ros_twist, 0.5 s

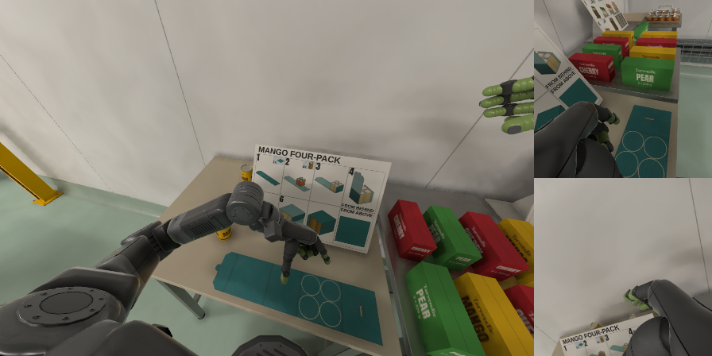R 412 -154 493, 18 87 -46, 98 -20 2, 96, tips 15 -12 123, 21 106 124, 4 106 125, -13 107 122, -28 104 102. L 290 21 134, -37 -34 -87, -69 72 1, 72, tips 15 12 123, 15 -105 124, 6 -44 75, -10 -40 66, -22 -39 60. Base. Head 23 39. Camera 90 32 575, 70 30 -65, 38 -92 -2

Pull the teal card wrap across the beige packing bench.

right_twist: {linear: {x: 0.000, y: 0.000, z: 0.000}, angular: {x: 0.00, y: 0.00, z: 0.00}}
right_gripper: {position: 0.096}
right_thumb: {thumb_x: 0.000, thumb_y: 0.000, thumb_z: 0.000}
right_index: {index_x: 0.000, index_y: 0.000, index_z: 0.000}
right_middle: {middle_x: 0.000, middle_y: 0.000, middle_z: 0.000}
right_ring: {ring_x: 0.000, ring_y: 0.000, ring_z: 0.000}
right_little: {little_x: 0.000, little_y: 0.000, little_z: 0.000}
left_twist: {linear: {x: -0.006, y: -0.004, z: 0.001}, angular: {x: -0.01, y: -0.01, z: -0.03}}
left_gripper: {position: 0.072}
left_thumb: {thumb_x: 0.000, thumb_y: 0.000, thumb_z: 0.000}
left_index: {index_x: 0.000, index_y: 0.000, index_z: 0.000}
left_middle: {middle_x: 0.000, middle_y: 0.000, middle_z: 0.000}
left_ring: {ring_x: 0.000, ring_y: 0.000, ring_z: 0.000}
left_little: {little_x: 0.000, little_y: 0.000, little_z: 0.000}
cmd_vel: {linear: {x: 0.000, y: 0.000}, angular: {z: 0.000}}
head: {pan: 0.00, tilt: 0.00}
